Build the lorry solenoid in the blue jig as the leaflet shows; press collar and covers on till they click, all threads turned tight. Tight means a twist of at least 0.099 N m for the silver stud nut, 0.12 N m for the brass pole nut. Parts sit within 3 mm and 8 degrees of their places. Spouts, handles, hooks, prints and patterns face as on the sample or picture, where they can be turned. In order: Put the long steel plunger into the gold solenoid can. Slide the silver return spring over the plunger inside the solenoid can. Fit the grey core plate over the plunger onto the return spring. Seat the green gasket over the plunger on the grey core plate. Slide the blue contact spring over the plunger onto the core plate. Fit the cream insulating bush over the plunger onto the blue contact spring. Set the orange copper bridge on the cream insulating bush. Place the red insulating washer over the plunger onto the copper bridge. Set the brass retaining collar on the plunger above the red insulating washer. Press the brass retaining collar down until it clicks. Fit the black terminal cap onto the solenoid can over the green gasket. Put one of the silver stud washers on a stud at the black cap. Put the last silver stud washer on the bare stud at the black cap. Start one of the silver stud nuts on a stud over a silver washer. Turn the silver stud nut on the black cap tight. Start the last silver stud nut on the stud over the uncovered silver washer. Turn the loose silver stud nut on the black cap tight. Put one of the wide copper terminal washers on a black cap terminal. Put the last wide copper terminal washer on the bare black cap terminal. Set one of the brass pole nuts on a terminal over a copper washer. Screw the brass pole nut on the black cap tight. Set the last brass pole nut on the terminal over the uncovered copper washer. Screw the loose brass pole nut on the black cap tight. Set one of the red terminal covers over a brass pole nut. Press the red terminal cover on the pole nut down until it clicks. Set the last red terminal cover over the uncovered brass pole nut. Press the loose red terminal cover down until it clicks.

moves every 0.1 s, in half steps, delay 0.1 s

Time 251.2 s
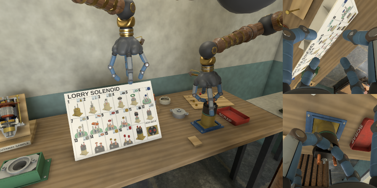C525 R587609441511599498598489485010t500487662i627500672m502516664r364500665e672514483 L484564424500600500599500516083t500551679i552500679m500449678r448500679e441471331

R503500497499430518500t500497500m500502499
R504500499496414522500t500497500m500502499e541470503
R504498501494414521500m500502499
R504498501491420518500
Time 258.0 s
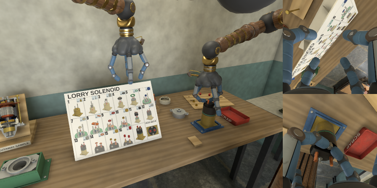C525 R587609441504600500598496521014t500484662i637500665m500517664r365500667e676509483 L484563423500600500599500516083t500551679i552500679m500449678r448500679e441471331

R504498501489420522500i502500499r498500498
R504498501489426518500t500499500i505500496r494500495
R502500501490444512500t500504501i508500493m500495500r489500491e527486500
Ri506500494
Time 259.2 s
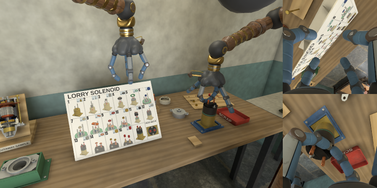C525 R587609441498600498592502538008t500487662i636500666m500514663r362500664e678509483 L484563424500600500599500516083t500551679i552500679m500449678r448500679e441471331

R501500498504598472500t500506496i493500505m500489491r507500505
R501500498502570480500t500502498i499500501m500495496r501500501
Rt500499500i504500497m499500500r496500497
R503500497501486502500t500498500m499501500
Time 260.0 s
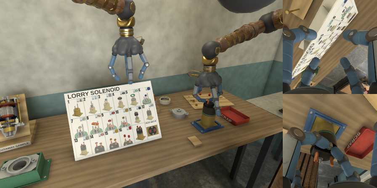C525 R587609441504600500598496518014t500484662i632500669m500517663r363500665e676509483 L484564423500600500599500516083t500551679i552500679m500449678r448500679e441471331

R504498499490418520500t500499500i505500496m500502500r498500498
R504498501488424519500t500499501r495500496
R502498501489440516500i512500490m500500499r493500495
R502498501494470507500r494500495
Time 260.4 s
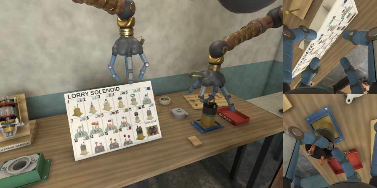C525 R587609441491599491570512571017t500482662i632500669m500519663r360500662e684504483 L484563424500600500599500516083t500551679i552500679m500449678r448500679e441471331

R502498499498492501500i511500492r496500497
R502500499i508500494r498500498
Ri508500493
Rt500505500i505500496m500495500
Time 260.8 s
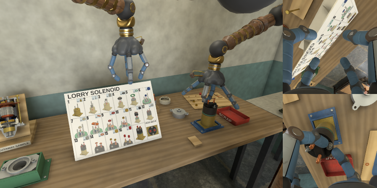C525 R586609441491599489563515576017t500482663i642500661m500519663r355500658e685503483 L484564424500600500599500516083t500551679i552500679m500449678r448500679e441471331

R504498499500502500500r498500498
R502498499500504500500t500505500
R502498499502506499500t500499500m500495500
R502500499503514497500t500503498m500496497
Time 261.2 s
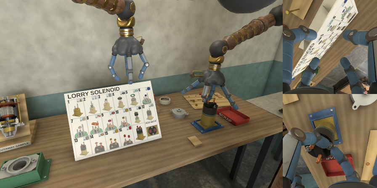C525 R586609441491599489565514574010t500485664i645500659m500515663r358500661e684503483 L484563424500600500599500516083t500551679i552500679m500449678r448500679e441471331

R502500499506532493500t500509493i498500502m499487490r500500499
R501500496509552490500t500515488i494500505m499480482r504500503
R501500496511568484500t500516487i491500508m499478480r507500505
R501500496510578480500i490500508m500477479r506500505
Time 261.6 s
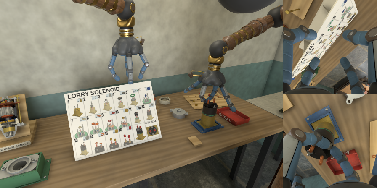C525 R587609441495600496585506552008t500487662i640500663m500514663r363500665e680507483 L484563424500600500599500516083t500551679i552500679m500449678r448500679e441471331

R501498498507588477500t500515489i492500505r504500503
R502498499503598474500t500513490i495500504m502477480
R503500497502574480500t500506495i501500500m501488491
R504500495501530490500t500499500i505500497m501500500r499500499
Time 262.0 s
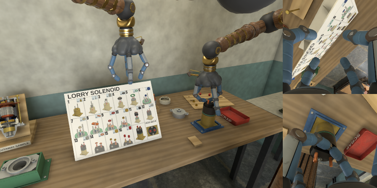C525 R587609442511599498599489488007t500488662i631500669m498514663r369500670e672514482 L484564424500600500599500516083t500551679i552500679m500449678r448500679e441471331

R504500495499490502500m500501500e499506498
R503500497501462511500t500498500m499502500r499500499
R503500497499438516500t500497500m499503500r501500501
R502500499496420522500t500497500m500503500r502500502
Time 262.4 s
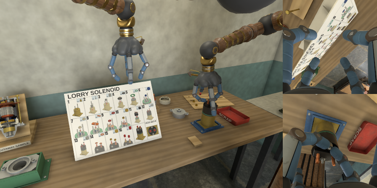C525 R587609441509600500600492501011t500485662i636500666m499516663r368500669e674512483 L484563424500600500599500516083t500551679i552500679m500449678r448500679e441471331

R504500499493412523500m500503500r502500501
R506498502489416522500r499500500
R504498501488422519500i503500498r494500496
R502498501489438516500t500503501i510500491m501495500r484500487
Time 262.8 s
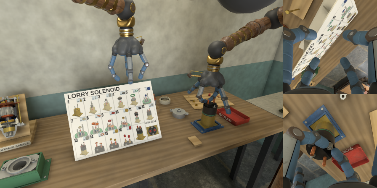C525 R587609441494600494579508560016t500483662i636500666m499519663r370500670e683504484 L484563424500600500599500516083t500551679i552500679m500449678r448500679e441471331

R504498501493468508500t500504501
R502498499498494501500t500504501m501494500
R502500499501506498500t500499500m500494499
R502500499502514499500t500502498m500496497
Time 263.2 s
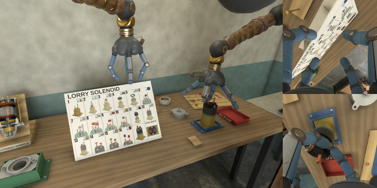C525 R587609441491599489565514575010t500486664i640500663m500515664r355500658e684503484 L484563424500600500599500516083t500551679i552500679m500449678r448500679e441471331

R502500499506530495500t500508494i503500498m500488490r504500503
R501500496507550490500t500515489i499500501m500481482r506500505
R501500496509568484500t500516487i495500504m500477479r508500506e465532498
R501500498510578480500t500514489i491500507r508500506
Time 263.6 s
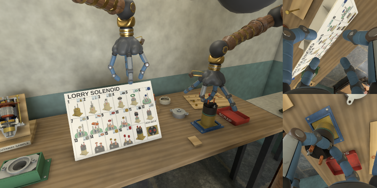C525 R587609441495600495584507554007t500487662i641500662m499514663r359500661e680507483 L484563424500600500599500516083t500551679i552500679m500449678r448500679e441471331

R501500498509586476500i491500506r508500506
R501500498506596473500i493500505m502476479r508500505
R501500498502578478500t500507495i499500500m501487490r502500501
R502502499501536490500t500500499i505500496m499500500r496500497e487524494
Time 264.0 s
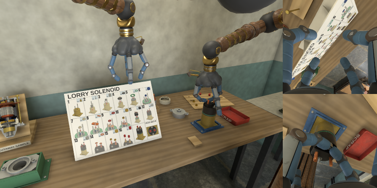C525 R587608441511599498599488490006t500488661i631500669m499514663r368500668e671514483 L484564424500600500599500516083t500551679i552500679m500449678r448500679e441471331

R502502499499494502500t500499500m500501500
R503502497501462511500t500498500i503500498m500502500
R503502497499438516500t500497500i502500499m500503500
R504500499496420522500t500497500m500503501
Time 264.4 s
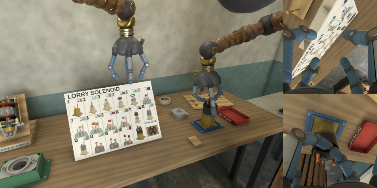C525 R587609441509600500600491500009t500486661i636500666m499515663r363500664e673513483 L484563424500600500599500516083t500551679i552500679m500449678r448500679e441471331

R504500501493412525500t500497500m500504501
R504498501491416522500t500499500
R506498500488422519500
R504498499489434516500t500502501i509500492m501495499r491500493
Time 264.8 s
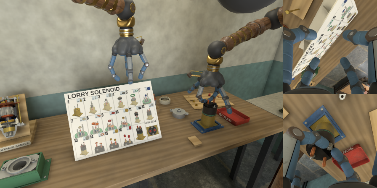C525 R587609441494600495580508559016t500483661i637500665m499519664r363500664e682505484 L484563424500600500599500516083t500551679i552500679m500449678r448500679e441471331

R502500501493466508500t500503501
Rt500503501m501494499
R502498499500504500500t500499501m501495500
R502498499502512499500t500503498i500500501m501494496r500500501
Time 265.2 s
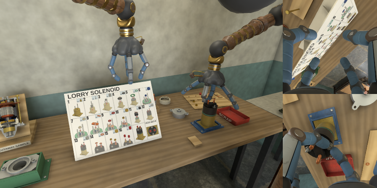C525 R586609441491599489564514575010t500486663i645500658m499515663r355500658e684503484 L484563424500600500599500516083t500551679i552500679m500449678r448500679e441471331

R502500499506530495500t500509493i495500505m500486488r503500503
R501500498507548490500t500515488i492500506m500479481r508500506
R501498496509566484500i492500506m500478480r508500506
R501498498510576480500t500514489i492500506m500477480r508500506e457536498
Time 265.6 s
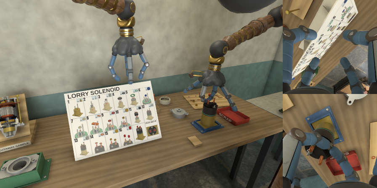C525 R587609441494600495583507555007t500487661i640500663m499514663r360500662e680507483 L484563424500600500599500516083t500551679i552500679m500449678r448500679e441471331

R501500498509586478500i492500506r508500506
R501500498505596474500i492500505r508500505
R501500498502582478500t500508495i497500501m500486490r502500501
R502500499501540488500t500501499i504500497m500498499r496500497
